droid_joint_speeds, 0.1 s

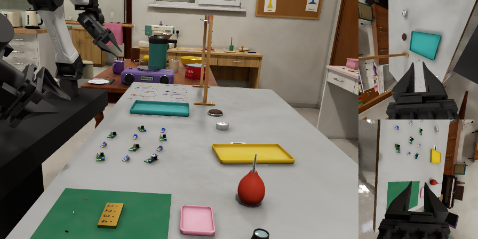R joints -21 -49 152 41 50 68, 263 -227 180, 65 44 -62, 68 4 73, 32. L joints -82 -28 132 73 44 27, 212 399 213, 72 -6 -69, -67 -31 -67, 22. Camera 538 -830 353, -6 95 -30, 100 8 5

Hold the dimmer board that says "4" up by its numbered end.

[0.51, 0.78, -0.35, -0.41, 0.15, -1.18, 0.58, 0.95, 0.36, -0.32, -0.31, 0.04, -0.64, 0.71]
